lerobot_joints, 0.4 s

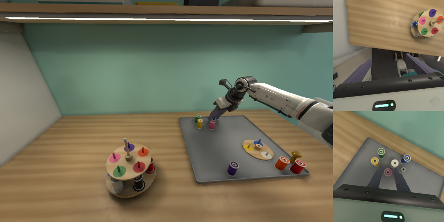R joints 82 62 -76 68 -96 67 0, 632 -488 83, 47 4 -88, 9 -100 0, 42. L joints 146 53 -113 104 -53 105 -131, 370 269 297, 0 0 -100, 0 -100 0, 128. Torso joints 278. Base. Head -20 30. Camera 155 -31 472, 81 -29 -50, -34 -94 0
{"right_j1.pos": 82.5, "right_j2.pos": 62.0, "right_j3.pos": -76.1, "right_j4.pos": 67.9, "right_j5.pos": -96.0, "right_j6.pos": 67.4, "right_j7.pos": 0.2, "right_grip.pos": 32, "left_j1.pos": 145.8, "left_j2.pos": 52.6, "left_j3.pos": -112.8, "left_j4.pos": 103.6, "left_j5.pos": -53.1, "left_j6.pos": 105.0, "left_j7.pos": -130.7, "left_grip.pos": 100, "t1.pos": 278.0, "forward.pos": 0.0, "left.pos": 0.0, "turn_left.pos": 0.0, "pan.pos": -19.8, "tilt.pos": 30.0}

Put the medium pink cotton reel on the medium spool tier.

{"right_j1.pos": 78.4, "right_j2.pos": 62.0, "right_j3.pos": -76.7, "right_j4.pos": 67.8, "right_j5.pos": -96.2, "right_j6.pos": 62.8, "right_j7.pos": 0.2, "right_grip.pos": 32, "left_j1.pos": 145.8, "left_j2.pos": 52.6, "left_j3.pos": -112.8, "left_j4.pos": 103.6, "left_j5.pos": -53.1, "left_j6.pos": 105.0, "left_j7.pos": -130.7, "left_grip.pos": 100, "t1.pos": 278.0, "forward.pos": 0.0, "left.pos": 0.0, "turn_left.pos": 0.0, "pan.pos": -19.7, "tilt.pos": 30.1}
